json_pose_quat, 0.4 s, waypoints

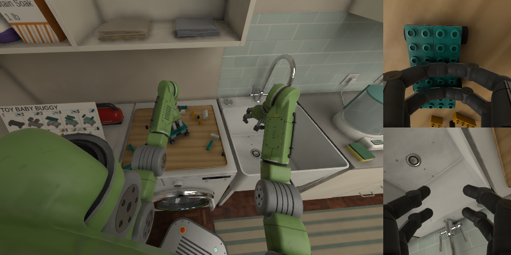R 653 -46 166, 41 11 -90, 7 98 16, 44, tips 18 -30 146, 18 30 146, -18 30 146, -18 -30 146. L 524 345 63, 2 0 -100, 50 87 1, 0, tips 19 5 129, 18 -5 129, -18 -7 129, -18 5 129. Base. Camera 99 31 680, 58 28 -77, 43 -90 0
{"right": {"position": [0.653, -0.046, 0.166], "rotation": [0.207, 0.052, 0.975, 0.070], "gripper": 0.044, "thumb": [0.018, -0.030, 0.146], "index": [0.018, 0.030, 0.146], "middle": [-0.018, 0.030, 0.146], "ring": [-0.018, -0.030, 0.146]}, "left": {"position": [0.524, 0.345, 0.063], "rotation": [0.009, 0.259, 0.966, 0.004], "gripper": 0.000, "thumb": [0.019, 0.005, 0.129], "index": [0.018, -0.005, 0.129], "middle": [-0.018, -0.007, 0.129], "ring": [-0.018, 0.005, 0.129]}, "base": [0.000, 0.000, 0.000]}

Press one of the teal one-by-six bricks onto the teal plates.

{"right": {"position": [0.654, -0.044, 0.165], "rotation": [0.206, 0.052, 0.975, 0.069], "index": [0.018, 0.031, 0.146], "middle": [-0.018, 0.031, 0.146], "ring": [-0.018, -0.031, 0.146]}, "left": {"position": [0.523, 0.346, 0.067], "rotation": [0.003, 0.258, 0.966, -0.001], "thumb": [0.019, 0.000, 0.127], "index": [0.018, 0.004, 0.124], "middle": [-0.018, 0.004, 0.124], "ring": [-0.018, -0.007, 0.124]}}
